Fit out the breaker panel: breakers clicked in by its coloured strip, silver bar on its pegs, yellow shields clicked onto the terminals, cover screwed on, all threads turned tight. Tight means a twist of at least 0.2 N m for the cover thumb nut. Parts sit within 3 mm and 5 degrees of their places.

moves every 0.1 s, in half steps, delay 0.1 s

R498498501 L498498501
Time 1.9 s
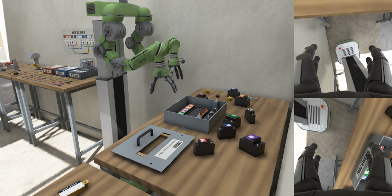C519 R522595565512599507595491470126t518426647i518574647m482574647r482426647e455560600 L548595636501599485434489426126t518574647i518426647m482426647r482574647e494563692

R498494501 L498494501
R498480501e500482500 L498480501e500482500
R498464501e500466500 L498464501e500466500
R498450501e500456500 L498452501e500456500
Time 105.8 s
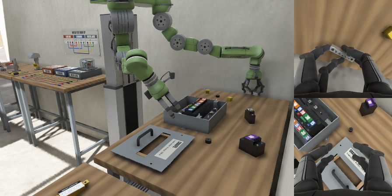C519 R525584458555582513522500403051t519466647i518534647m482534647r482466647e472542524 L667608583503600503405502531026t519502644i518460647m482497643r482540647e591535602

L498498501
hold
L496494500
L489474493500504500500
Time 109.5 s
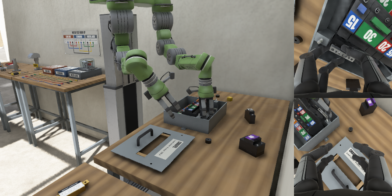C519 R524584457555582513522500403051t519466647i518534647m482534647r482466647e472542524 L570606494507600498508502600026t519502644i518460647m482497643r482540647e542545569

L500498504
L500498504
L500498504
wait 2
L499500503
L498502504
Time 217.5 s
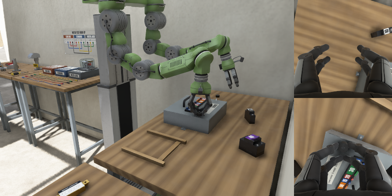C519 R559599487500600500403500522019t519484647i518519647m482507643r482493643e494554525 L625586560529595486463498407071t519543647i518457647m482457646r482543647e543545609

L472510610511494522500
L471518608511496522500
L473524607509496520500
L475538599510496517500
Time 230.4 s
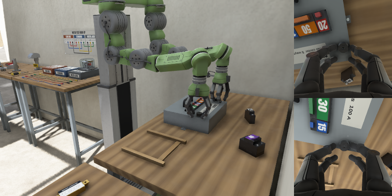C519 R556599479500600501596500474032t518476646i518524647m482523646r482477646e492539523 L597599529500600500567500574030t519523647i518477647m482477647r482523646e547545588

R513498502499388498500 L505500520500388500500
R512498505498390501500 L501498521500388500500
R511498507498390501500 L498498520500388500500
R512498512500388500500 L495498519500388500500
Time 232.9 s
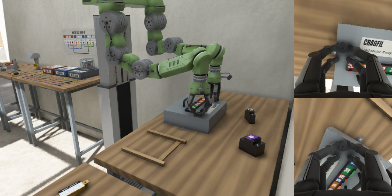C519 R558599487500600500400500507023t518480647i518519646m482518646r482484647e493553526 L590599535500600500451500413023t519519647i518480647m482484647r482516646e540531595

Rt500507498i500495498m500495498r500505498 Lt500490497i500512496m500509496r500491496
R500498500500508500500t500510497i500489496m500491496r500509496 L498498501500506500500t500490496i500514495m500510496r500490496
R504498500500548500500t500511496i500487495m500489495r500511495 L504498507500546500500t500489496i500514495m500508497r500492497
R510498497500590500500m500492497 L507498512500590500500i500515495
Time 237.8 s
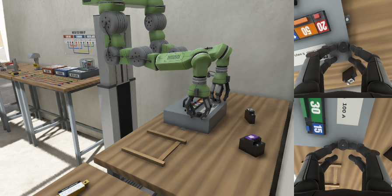C519 R556599479501600500592500462031t518476647i518523647m482523647r482477647e492537522 L597599529500600500570500571031t519524647i518477646m482477647r482523646e547544588

R517498501498390501500 L504498519499390498500
R516498507500388500500 L501500521499390498500
R513498511500388500500 L495500519498390501500
R511498514500388500500 L492498518498390501500
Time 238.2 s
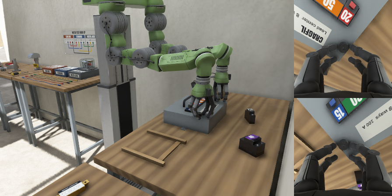C519 R560600479500600500590500543031t518476647i518523647m482523647r482477647e495539521 L598599533501600500494500600031t519524647i518477646m482477647r482523646e546542591

R507498517500390500500 L491498517500390500500
R506498518500390500500 L488498514500390500500
R504498519500388500500e505506501 L484498512500388500500e491492508
R500498519499388498500 L482498508500388500500
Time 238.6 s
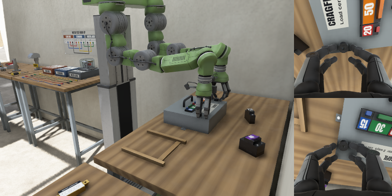C519 R562599482500600500527500596031t518476647i518523647m482523647r482477647e497542522 L597599536500600500422500563031t519524647i518477646m482477647r482523646e544539594

R494500517499388498500 L481498504500390500500
R490500518500388500500 L480500502500390500500
R489498516500388500500 L481500500500388500500
R485500514500390500500e498508504 L483498494500390500500e496494498
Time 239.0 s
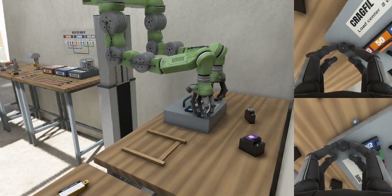C519 R562599485500600500446500584031t518476647i518523647m482523647r482477647e495545524 L593599537500600500401500484031t519524647i518477646m482477647r482523646e542537595

R483500510500390500500e497498502 L485498490498390501500e497502495
R483498507500396500500 L488500491500396500500e499496494
R489498504499436498500 L491498493500436500500
R495500503500476500500 L496498498500478500500
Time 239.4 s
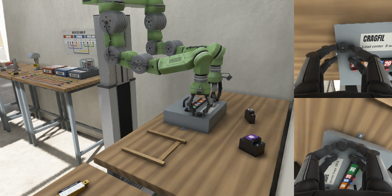C519 R559599487500600500402500518031t518476647i518523647m482523647r482477647e493547526 L590599535500600500444500417031t519524647i518477646m482477647r482523646e541535595

Rm500502500
hold
Rt500504500i500497500m500497500r500503500 Lt499496499i500502500m500503500r500498500
Rt500506500i500495500m500496500r500505500 Lt499494499i500508500m500505500r500495500
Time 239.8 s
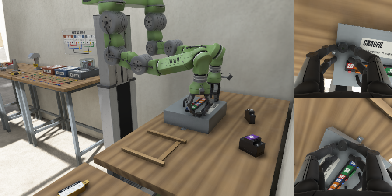C519 R558599487500600500400500507031t518476647i518523647m482523646r482477647e492547526 L590599535500600500453500412031t519524647i518477646m482477647r482523646e541535595

R498500501t500506500i500495500m500496500r500505500 L498500504t500494500i500504500m500505500
Rt500501500i500495500m500495500r500505500 Lt500495500i500504500m500505500r500495500
Ri500495500m500495500r500505500 Lt500501500i500499500m500505500r500495500
Ri500499500 Lt500498499i500502499m500501499r500499499
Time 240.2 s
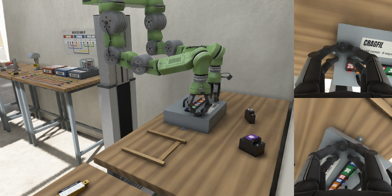C519 R559600487500600500400500508023t518480647i518519647m482519646r482482647e492547526 L590599535500600500453500412023t518519647i518480647m482482647r482518646e540535595

Rt500507498i500495498m500497498r500504498 Lt500494498i500508498m500505498r500495498
Rt500511497i500490496m500493497r500508497 Lt500490497i500513496m500509496r500491496
R498500501500508500500t500513495i500486494m500490495r500511495 L499500503500508500500t500489496i500514495m500511496r500489496
R504498500500550500500t500512496m500492497 L504498507500548500500r500492497
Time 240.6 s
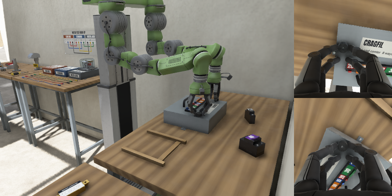C519 R559600487500600500400500508021t518481647i518518647m482513645r482488645e492547526 L590600535500600500452500412022t518518647i518481646m482487645r482513645e540535595

R510498497500594500500t500511496i500487495r500504498 L508498514500590500500
R512498493500612500500 L513498513500610500500i500514496
R513498490500616500500 L515498510500614500500
R511498487500618500500 L517498506500614500500
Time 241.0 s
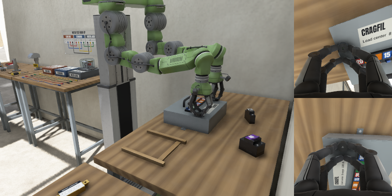C519 R561600486500600501421500561020t518481647i518518646m482507643r482494643e494544525 L591600537500600500413500451021t519518646i518481646m482493643r482507642e541537595

R507498484500616500500 L517498501500614500500
R501498483500616500500 L517498497500616500500
R499498482500618500500 L516498495500616500500
R494498482500618500500 L514498492500614500500
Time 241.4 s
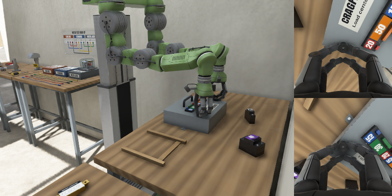C519 R562600483500600501497499600020t518482647i518519646m482507643r482494643e496539523 L595600537500600501406500535021t519518646i518482647m482493643r482507642e544540594

R491498485500616500500 L511498487500614500500
R487498487498616501500 L507498484500614500500
R486498488498616501500 L504498484498614501500
R483498491499616498500 L500498484498616501500
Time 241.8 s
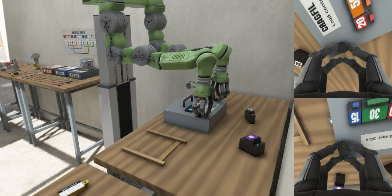C519 R561600480500600500575500566020t518483646i518519647m482507643r482494643e496535521 L598600534500600501466499594021t519518646i518482647m482493643r482507642e546542591

R480496493499616498500 L497498483499616498500
R480496498500616500500 L493498483499614498500
R480498502500616500500 L489498486500614500500
R481498504500618500500 L486498488500616500500
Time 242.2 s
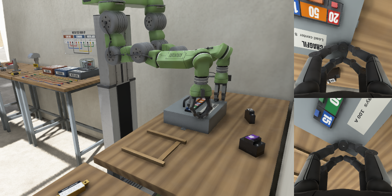C519 R557600479500600500599500484020t518483647i518519646m482507643r482494643e493531522 L598600531500600500550500587021t519518646i518481647m482493643r482507642e547544589

R482498508500618500500e496488500 L483498491500616500500e498530492
R484498512500616500500 L481498495500614500500
R488498514500616500500 L480498498502614499500
R490498515500618500500 L480498502499614498500
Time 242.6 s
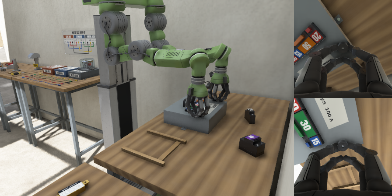C519 R554600481500600500551500414020t518482647i518518646m482507643r482494643e490529524 L595600528500600500598500518021t519518646i518481647m482493643r482507642e546549588

R494498517500618500500 L481498507500616500500
R499498517500618500500 L483498510500616500500
R503498517500618500500 L485498514500614500500
R506498515500616500500 L487498517500614500500
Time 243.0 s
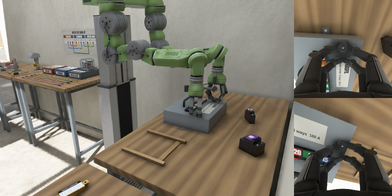C519 R554600484500600500465500406020t518481647i518517646m482507643r482494643e489529526 L591600529500600500577500436021t519518646i518481647m482493643r482507642e544553589

R507498512500608500500 L491498517502606499500
R504496507500568500500 L495498512500566500500
R499496503500524500500 L496498505500524500500
R497498502 Lt500490497i500514494
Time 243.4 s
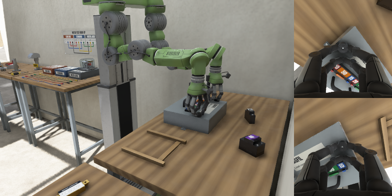C519 R556600487500600500412500453020t518481647i518517646m482507643r482494643e490529527 L589600532500600500516500401021t519518646i518481647m482493643r482507642e543556591

L498498501
Rt500509497i500491497m500499500 Lt500493498i500511496m500502500r500499500
Rt500503499i500497499r500501500e502506499 Lt500498499i500504499m500501500
R496498500500494500500t500499500i500501500m500501500r500499500 L498498501500496500500t500501500i500500501m500499500r500501500
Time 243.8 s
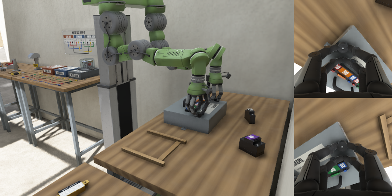C519 R556600487500600500411500455020t518481647i518517646m482507643r482494643e490529527 L589600532500600500515500401021t519518647i518481647m482493643r482507643e543556591

R494498501500482500500t500499500i500501500m500501500r500498500 L497498499500484500500t500501500i500499501m500498500r500501500
R493498500498466501500t500499500i500502500m500502500r500498500 L500498496499466498500t500502500i500498500m500498500r500502500
R490498494498434501500t500498500i500503500m500503500r500497500 L502498492499434498500t500502499i500498499m500497500r500503500
R488498491500404500500t500496499i500505500m500508501r500492501 L506498490500404500500t500504499i500496499m500492501r500508501
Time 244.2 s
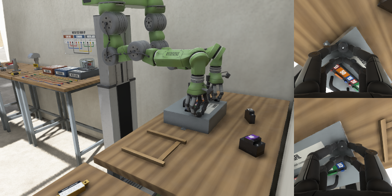C519 R555600486500600500418500443024t518478647i518519646m482508643r482492643e489530527 L589600531500600500528500404025t519520647i518479648m482492643r482508643e543556590

R489498486500388500500i500504500m500510502r500489502 L510498489500390500500t500503500i500497499m500489502r500510502
R493500483500386500500t500499499m500510503r500489503 L513500490500390500500i500498500m500489503r500510503
R497498483500386500500t500501500m500508502r500492502 L514498492498390501500m500492502r500508502
R501498486500386500500m500505502r500495502 L514498496497388499500r500505502
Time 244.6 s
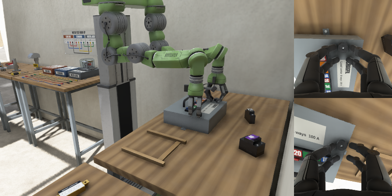C519 R553600483500600500482500402032t518475647i518523646m482518645r482482645e489533526 L591600529500600501587500451032t519524646i518476646m482482645r482518645e544552588

R504498486500386500500m500503501r500497501 L515498502499388498500i500501500m500497501r500503501
R506498487500386500500 L515498505500390500500r500502501
R510498489500386500500m500501500 L514498508500388500500
R511500491499386498500 L513498511500388500500
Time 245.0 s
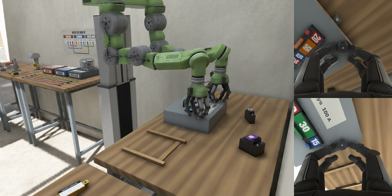C519 R554600480500600500563500423031t518476647i518523646m482523646r482477646e491536524 L595600528500600500595500532032t519524647i518476647m482477646r482522646e546547588

R513498495499386498500 L511498514500388500500
R515498498500388500500 L508498518500390500500
R518498503498386501500 L505498520500390500500
R516498507497386499500 L501498518499388498500
